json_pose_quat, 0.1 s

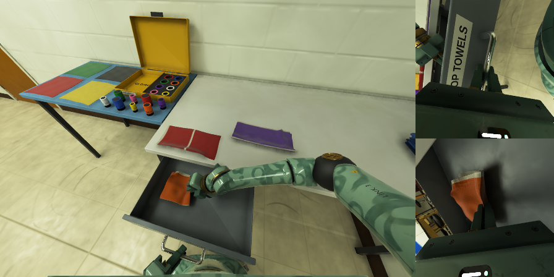R 403 74 711, 17 59 -79, -21 -77 -61, 4. L 195 87 697, 66 -55 -51, -53 14 -84, 12. Base. Head 0 49. Camera 174 0 1299, 66 0 -75, 0 -100 0
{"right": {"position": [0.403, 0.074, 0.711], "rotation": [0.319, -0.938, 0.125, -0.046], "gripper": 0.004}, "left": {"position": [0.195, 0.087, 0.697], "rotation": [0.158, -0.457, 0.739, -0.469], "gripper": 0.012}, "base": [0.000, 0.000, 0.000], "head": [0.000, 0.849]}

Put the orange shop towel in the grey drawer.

{"right": {"position": [0.403, 0.071, 0.706], "rotation": [0.325, -0.936, 0.125, -0.046], "gripper": 0.000}, "left": {"position": [0.194, 0.086, 0.698], "rotation": [0.159, -0.455, 0.740, -0.469], "gripper": 0.000}, "head": [-0.002, 0.849]}
